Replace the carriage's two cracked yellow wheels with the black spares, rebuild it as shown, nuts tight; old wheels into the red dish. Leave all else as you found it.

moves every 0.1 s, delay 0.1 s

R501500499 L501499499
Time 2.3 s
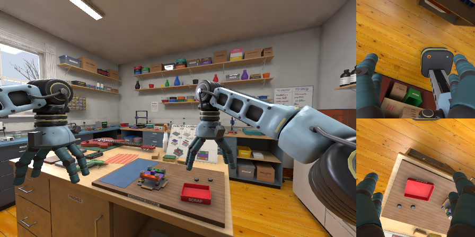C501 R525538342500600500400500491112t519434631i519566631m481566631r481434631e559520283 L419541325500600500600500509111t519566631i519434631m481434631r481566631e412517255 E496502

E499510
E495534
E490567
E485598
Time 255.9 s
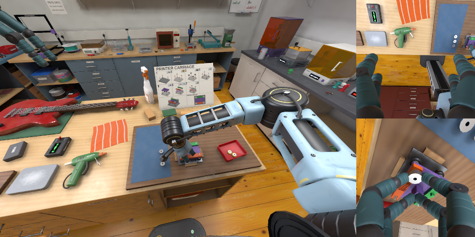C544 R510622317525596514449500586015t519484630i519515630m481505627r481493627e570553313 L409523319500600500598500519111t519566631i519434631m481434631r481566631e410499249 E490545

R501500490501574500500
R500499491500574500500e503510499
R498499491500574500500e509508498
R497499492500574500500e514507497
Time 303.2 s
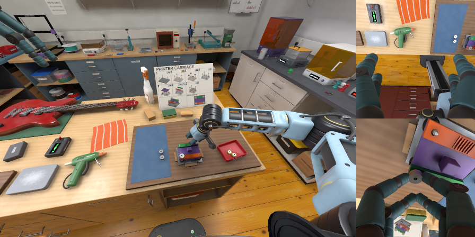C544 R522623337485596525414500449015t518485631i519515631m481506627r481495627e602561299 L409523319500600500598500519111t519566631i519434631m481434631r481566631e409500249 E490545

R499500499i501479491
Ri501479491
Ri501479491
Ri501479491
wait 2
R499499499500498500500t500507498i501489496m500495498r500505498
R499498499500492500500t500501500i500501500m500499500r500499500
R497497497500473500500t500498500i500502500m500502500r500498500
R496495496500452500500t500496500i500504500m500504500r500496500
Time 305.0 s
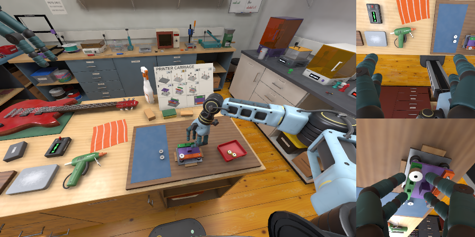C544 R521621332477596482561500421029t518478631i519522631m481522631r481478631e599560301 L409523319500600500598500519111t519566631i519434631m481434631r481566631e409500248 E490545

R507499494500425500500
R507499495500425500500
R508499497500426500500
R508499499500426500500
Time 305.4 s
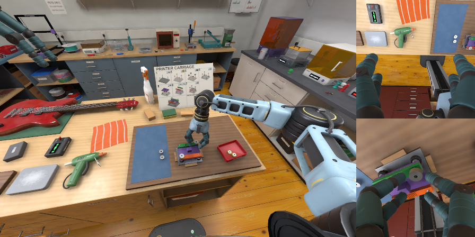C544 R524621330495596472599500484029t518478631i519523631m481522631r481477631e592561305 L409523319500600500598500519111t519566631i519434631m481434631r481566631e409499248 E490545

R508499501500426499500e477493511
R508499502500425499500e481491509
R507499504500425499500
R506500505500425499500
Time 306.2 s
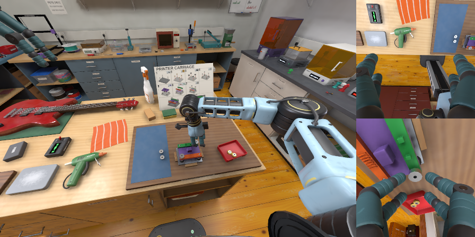C544 R528621334529596499504500600029t518478631i519522631m481522631r481477631e583557310 L409523319500600500598500519111t519566631i519434631m481434631r481566631e410500248 E490545

R499503504500449499500
R499501502500471500500
hold
hold
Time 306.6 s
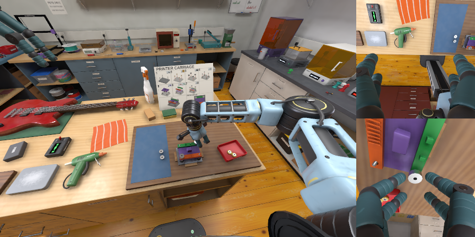C544 R528623336526596514451500587029t518478631i519522631m481522631r481477631e586555309 L409523319500600500598500519111t519566631i519434631m481434631r481566631e410500249 E490545

hold
hold
R501500499500499500500t501505500i500495500m500491500r500510500
R502500499500497500500
Rt500505500i500495500m500496500r500504500
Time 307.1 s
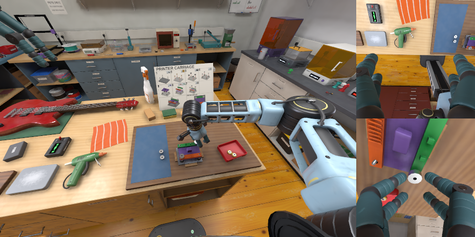C544 R528623336525596514450500587024t519480631i519520631m481519631r481482631e586555309 L409523319500600500598500519111t519566631i519434631m481434631r481566631e410500248 E490545

Rt500505500i500495500m500496500r500503500
Rt500505500i500495500
R500499499501503500500t500505498i500492497m500493498r500507498
R501500497501523500500t500509495i500485493m500487494r500514494
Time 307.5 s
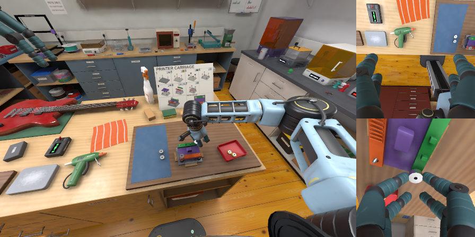C544 R528623336525596515449500586017t519484632i519517632m481513630r481487631e587555308 L409523319500600500598500519111t519566631i519434631m481434631r481566631e410500249 E490545

R502500494500547500500t500513493i500479490m500482491r500519491
R501500492500564500500t500513494r500514493e486507505
R500499491500572500500t500514494r500512494e491506503
R498499491501575500500t500514495
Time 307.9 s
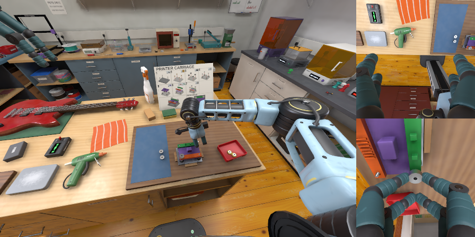C544 R528623334529596501497500600015t519484630i519515630m481506627r481494628e584557309 L409523319500600500598500519111t519566631i519434631m481434631r481566631e410500248 E490545

R497499491501575500500i500480491
R495499492500575500500
R495499494500576500500
R494499495500576500500
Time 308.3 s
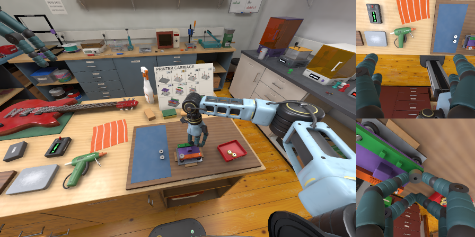C544 R527623331518596477580500560015t519485630i519515630m481506627r481495627e585560309 L409523319500600500598500519111t519566631i519434631m481434631r481566631e410499248 E490545

R493499497500576500500
R493500499500576500500e522503489
R493500501500576500500e523501488
R493499502500576500500
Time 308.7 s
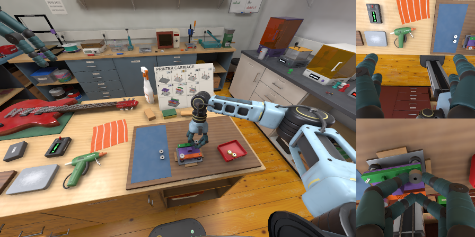C544 R524623330497596471599499489015t518485630i519515630m481506627r481495627e590562307 L409523319500600500598500519111t519566631i519434631m481434631r481566631e410500248 E490545

R494499504500576501500
R495499505501576501500
R497499506501576501500
R498499507501575501500
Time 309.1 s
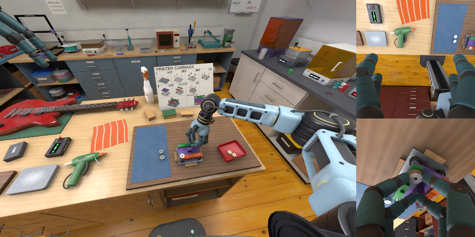C544 R521623332477596484556500417015t518485630i519515631m481506627r481495627e598562302 L409523319500600500598500519111t519566631i519434631m481434631r481566631e409500248 E490545

R500499507500575501500
R502499507500575501500e509496493
R503499507500576501500
R505499506501576501500
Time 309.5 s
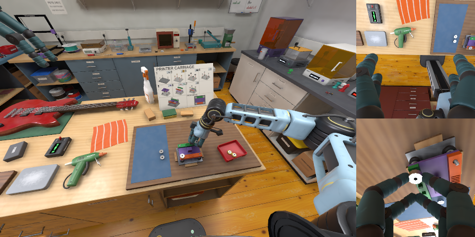C544 R521623335473596507475500403015t518485630i519515631m481506627r481495627e604562298 L409523319500600500598500519111t519566631i519434631m481434631r481566631e410500248 E490545

R506499505501572501500
R505499502501552500500
R503499500501529500500
hold
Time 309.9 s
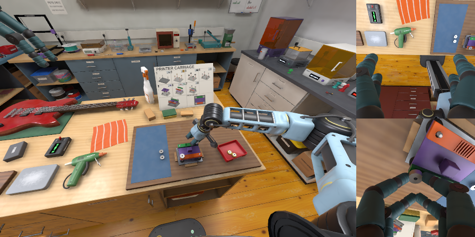C544 R522623337485596525415500447015t518485630i519516631m481506627r481495627e603562298 L409523319500600500598500519111t519566631i519434631m481434631r481566631e410500248 E490545

hold
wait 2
R500499499
R500499499500499500500t500507497i500489496m500494497r500506497
R500498499500497500500t499500500i500501500m500501500r500501500
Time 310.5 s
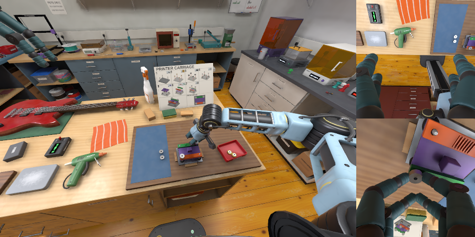C544 R522623338485596525414500449015t518485630i519516631m481506627r481495628e602562298 L409523319500600500598500519111t519566631i519434631m481434631r481566631e409500248 E490545

R499497498500484500500t500498500i500502500m500502500r500498500
R497495496500462500500t500496500i500504500m500504500r500496500
R496495494500443500500t500494500i500506500m500509501r500490501
R497495493500432500500t500494500m500511502r500488502e505494497
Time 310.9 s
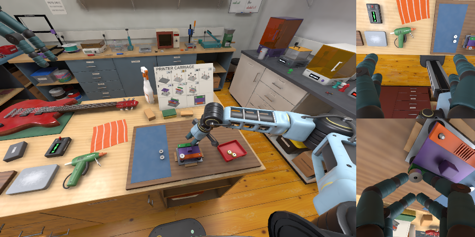C544 R522622337480596521429500430022t518481631i519519631m481509628r481492628e603562298 L409523319500600500598500519111t519566631i519434631m481434631r481566631e409500249 E490545

R497496492500427500500t500498500i500502500m500510502r500489502e499495502
R498497492500426501500m500507502r500492502e492497507
R500498491500425501500
R501498491500425501500m500503501
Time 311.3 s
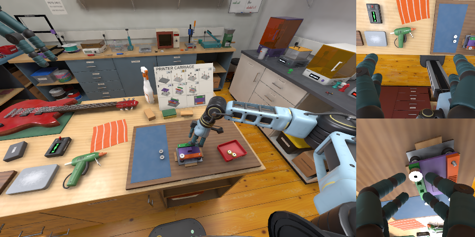C544 R521621334472596499502500400029t518478631i519522631m481520630r481480630e604560298 L409523319500600500598500519111t519566631i519434631m481434631r481566631e409500249 E490545

R503498491500425501500
R504499492500425500500
R506499493500425500500
R507499495500425500500
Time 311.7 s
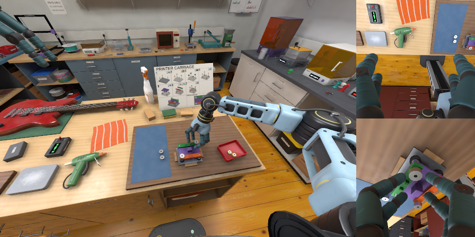C544 R522621331484596476583500444028t518478631i519522631m481522631r481478631e596561303 L409523319500600500598500519111t519566631i519434631m481434631r481566631e409500248 E490545

R508499496499425500500
R508499498499425500500e474494514
R509499500500425499500
R508499502500425500500
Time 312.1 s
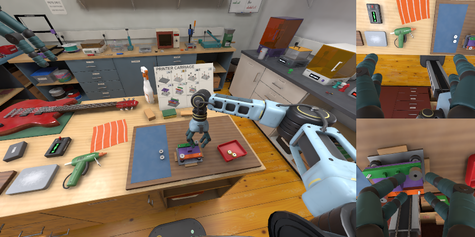C544 R526621330507596472597500526028t518478631i519522631m481522631r481478631e588560307 L409523319500600500598500519111t519566631i519434631m481434631r481566631e410499248 E490545

R507499504500425499500
R506500505500425499500
R505500506500426499500
R504501506500426499500
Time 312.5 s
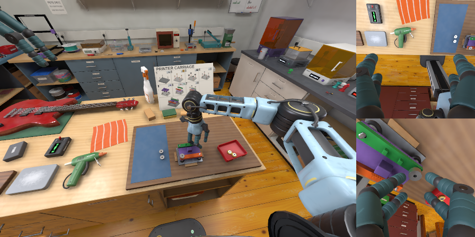C544 R528621332525596485554499584028t518478631i519522631m481522631r481478631e584558309 L409523319500600500598500519111t519566631i519434631m481434631r481566631e410499248 E490545

R502502507500426500500
R500504507499425500500
R499504506499438499500
R500503503500460499500
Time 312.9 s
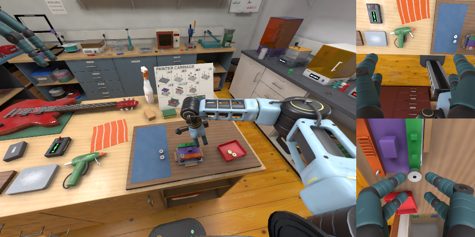C544 R528622336527596510465500594028t518478631i519522631m481522631r481478631e586556309 L409523319500600500598500519111t519566631i519434631m481434631r481566631e410499249 E490545

R500500501
hold
hold
hold
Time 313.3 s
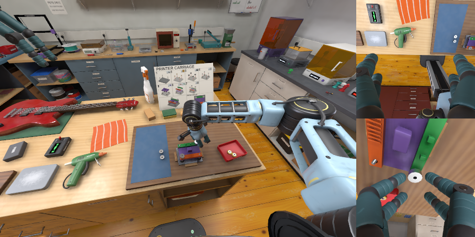C544 R528622336526595515450500587028t518478631i519522631m481522631r481478631e587556308 L409523319500600500598500519111t519566631i519434631m481434631r481566631e410500249 E490545

R500500499500499500500t500504500i500495500m500496500r500504500
R500501499499497500500
Rt500504500i500495500m500496500r500504500
Rt500504500i500495500m500496500r500504500
Rt500504500i500495500m500496500r500504500
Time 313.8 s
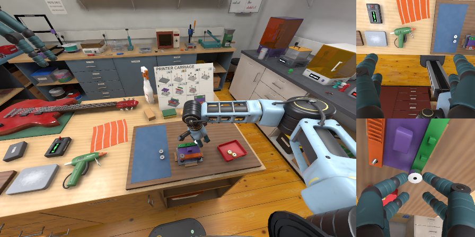C544 R528623336525596515448501585019t518482631i519517631m481518631r481482631e587556308 L409523319500600500598500519111t519566631i519434631m481434631r481566631e410499249 E490545

R501499498500503500500t500499500i500501500m500496500r500504500
R502500496500523500500t500502499i500496498m500497499r500503499
R502500494500546500500t500508497i500487495m500491496r500509496e490502504
R502500492501563500500t500513496i500480492m500484493r500516493
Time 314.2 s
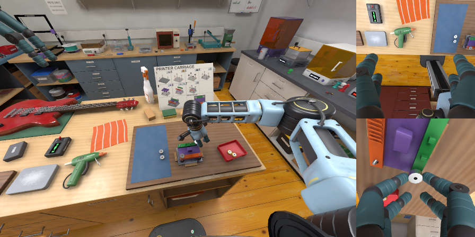C544 R528623336527596511459501591018t518483631i519517631m481514630r481486630e585556309 L409523319500600500598500519111t519566631i519434631m481434631r481566631e410499249 E490545

R501500491501571500500t501513495i500478491m500484493r500516493
R499500491501574500500t501514495
R497500491500575500500
R495500492500575500500
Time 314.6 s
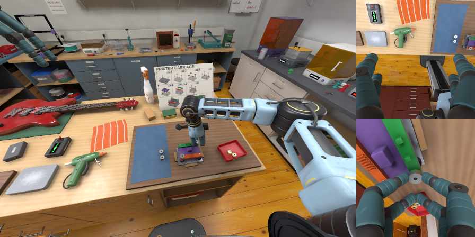C544 R528623333527596489537500593015t519484630i519515631m481506627r481494627e584559309 L409523319500600500598500519111t519566631i519434631m481434631r481566631e410499248 E490545

R494500494500574499500i500478490
R494500495500574499500
R493500497500575500500
R493500498500575500500e522503489
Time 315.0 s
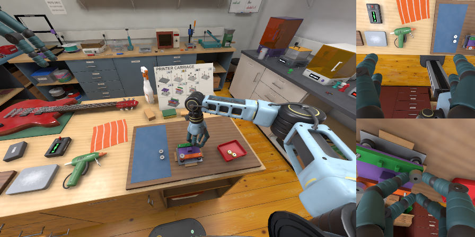C544 R526623330513596474590500544015t519485630i519516631m481506627r481494627e586561308 L409523319500600500598500519111t519566631i519434631m481434631r481566631e410500249 E490545

R493500500500575500500e523501488
R493500502500575500500e525500486
R494500503500575500500
R495500505500575501500
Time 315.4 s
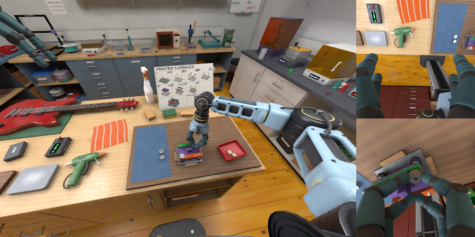C544 R523623331487596475588500452015t519485630i519516631m481506627r481494627e596562303 L409523319500600500598500519111t519566631i519434631m481434631r481566631e410500249 E490545

R496500506500575501500
R498500507500575501500
R499500507500574501500
R501500507500574501500
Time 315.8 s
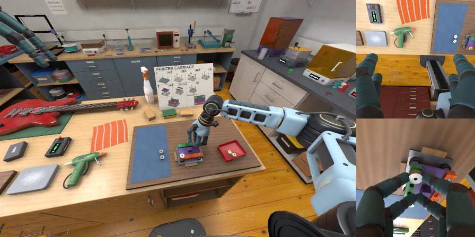C544 R521623333472596494522500402015t519485630i519516631m481506627r481494627e603562298 L409523319500600500598500519111t519566631i519434631m481434631r481566631e410500249 E490545

R502500507500574501500e507497495
R504500506500575501500
R505500505500571501500
R504499503501552501500
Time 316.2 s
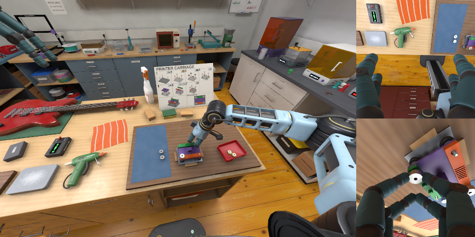C544 R521623336475596514450500413015t519485630i519516631m481506627r481494627e604561297 L409523319500600500598500519111t519566631i519434631m481434631r481566631e410500249 E490545

hold
Rt499513495i501478490
R501500499500504500500i501478490
Ri502478490
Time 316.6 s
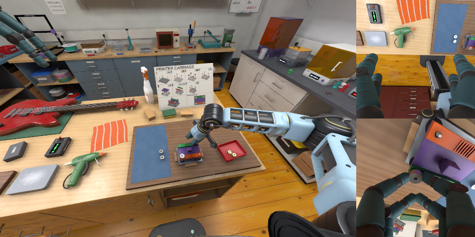C544 R522623337483596524417500444015t518485630i519516631m481506627r481494627e603562298 L409523319500600500598500519111t519566631i519434631m481434631r481566631e409500248 E490545

Rt500513495i502478490
Ri502478490
R500499499500498500500t500507498i501488496m500495498r500505498
R500499499500497500500t499500500i500501500m500499500r500499500
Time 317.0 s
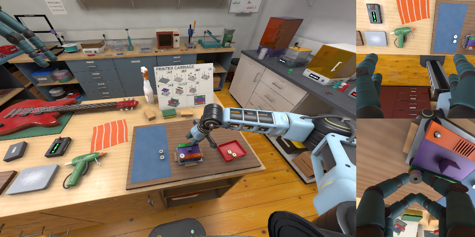C544 R522623337484596524417500444015t518485631i519516631m481506627r481494627e603562298 L409523319500600500598500519111t519566631i519434631m481434631r481566631e409500249 E490545

R499497498500484500500t500498500i500502500m500502500r500498500
R497496496500464500500t500496500i500504500m500504500r500496500
R496495495500446500500t501494500i500505500m500509501r500491501
R496494493500436500500m500511502r500489502
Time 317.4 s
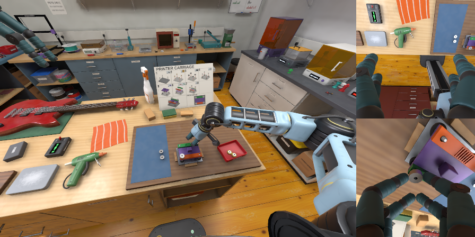C544 R521622336477596517439500421024t518480631i519520631m481510628r481490628e604562297 L409523319500600500598500519111t519566631i519434631m481434631r481566631e409500249 E490545

R497496493500432500500m500510503r500490503e498495503
R498499492500430501500m500507502r500493502
R500502492500430501500m500505501r500495501
R501503491500430501500m500503501r500497501
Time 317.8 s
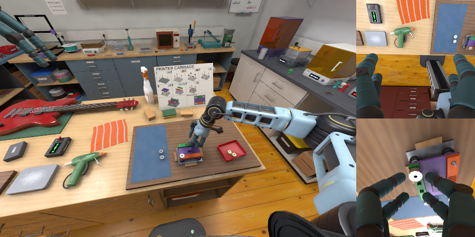C544 R521622334472596499503499400029t519477631i519522631m481520630r481480630e603561298 L409523319500600500598500519111t519566631i519434631m481434631r481566631e409500249 E490545

R502503492500441501500
R501502495500462501500
hold
hold
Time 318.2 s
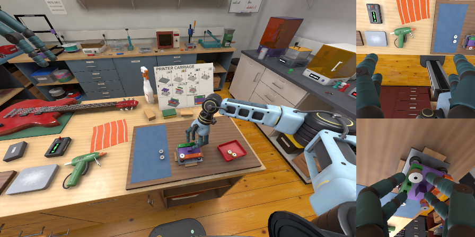C544 R521623332477596482560499420029t519477631i519523631m481522631r481478631e599562301 L409523319500600500598500519111t519566631i519434631m481434631r481566631e410499248 E490545

hold
hold
R501500498501497500500t500505500i500494500m500494500r500506500
R501500497501495500500t500511500m500489500r500511500
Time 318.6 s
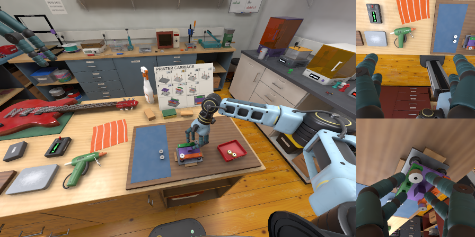C544 R521623332477596482561500421029t519477631i519522631m481522631r481478631e599562301 L409523319500600500598500519111t519566631i519434631m481434631r481566631e409500249 E490545

R501500497501495500500i500494500m500495500r500505500
Rt500505500i500494500m500495500r500505500
Rt500502499i500497499m500498499r500502499
Rt500513494i500479490m500481491r500519491
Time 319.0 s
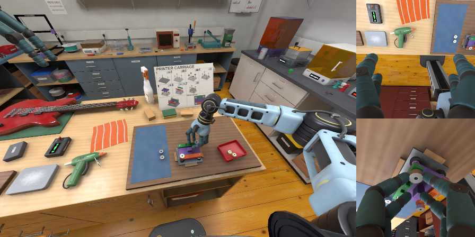C544 R522623331478596482565500424017t519484632i519517632m481514631r481486631e599562301 L409523319500600500598500519111t519566631i519434631m481434631r481566631e410499248 E490545

Rt500525487i500464478m500467479r500533479
R500501499500504500500t500532480i500456467m500462470r500538470
R499501501500521500500m500467473r500533473
R498501503500541500500
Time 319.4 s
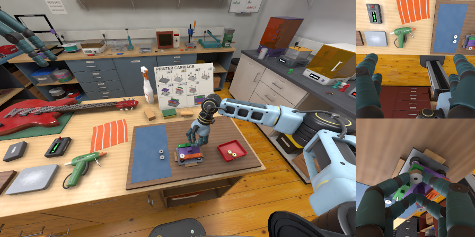C544 R521623331477596482563500422013t519486630i519515631m481505627r481495627e599562301 L409523319500600500598500519111t519566631i519434631m481434631r481566631e410499248 E490545

R499500505500557501500i500456466
R499500505500564501500t500530482
R501500506500566501500e512496491
R501500506500565501500
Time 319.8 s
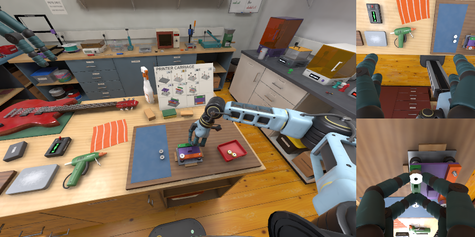C544 R521623334472596499507501400013t518486630i519515631m481505627r481495627e603562298 L409523319500600500598500519111t519566631i519434631m481434631r481566631e410500249 E490545

R502500505500556501500
R502500503500544501500
R501500502500529501500
R501500501500516501500
